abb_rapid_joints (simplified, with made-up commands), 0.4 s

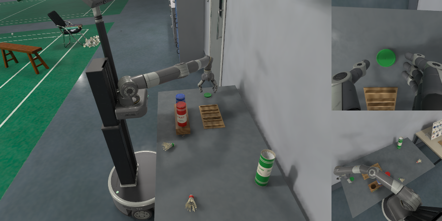R joints -17 86 64 44 136 -89 -94, 666 449 65, 3 -1 -100, 100 -3 3, 92, tips 0 -59 176, 30 56 178, 0 56 178, -30 56 178. Torso joints 776. Base. Camera 351 -1265 1133, -4 81 -59, 100 -2 -9
MoveAbsJ [-17.1,86.3,64.0,43.8,136.3,-88.7,-94.4], v10, fine, tool0;
g_MoveTo 92.0;
Set_thumb [0.0,-58.8,175.7];
Set_index [30.3,56.2,178.4];
Set_middle [0.0,56.5,178.2];
Set_ring [-30.3,56.1,178.0];
Set_torso [775.7];
Set_base [0.0,0.0,0.0];

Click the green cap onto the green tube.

MoveAbsJ [-17.8,88.5,63.5,42.3,134.8,-86.7,-95.7], v80, fine, tool0;
g_MoveTo 91.4;
Set_thumb [0.0,-58.4,175.7];
Set_index [30.3,57.1,178.1];
Set_middle [0.0,56.9,178.1];
Set_ring [-30.3,56.6,178.0];
